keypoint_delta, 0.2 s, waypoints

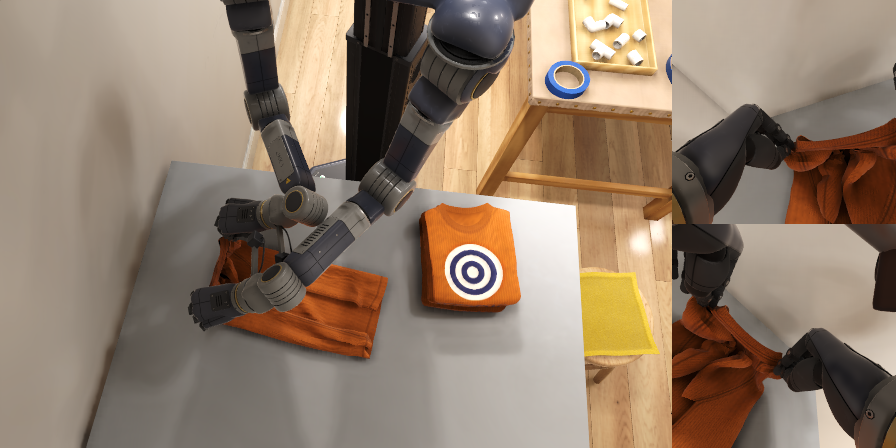R -242 1016 400, -31 95 9, -95 -31 1, 0, tips 12 48 121, 21 43 123, 1 53 128, -12 47 122, -28 49 110. L -281 1018 247, -31 95 9, 93 29 21, 0, tips 12 -42 123, 21 -47 124, 4 -53 127, -12 -47 121, -28 -49 109. Base. Camera 1890, -1 92 39, 100 1 0

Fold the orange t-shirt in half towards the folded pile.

R508501498498499500498499500t509533478i497482489m505482490r500500500l500500500 L508501498498499500498499500t510461475i497522488m502516491r500499500l500500500 B500500500
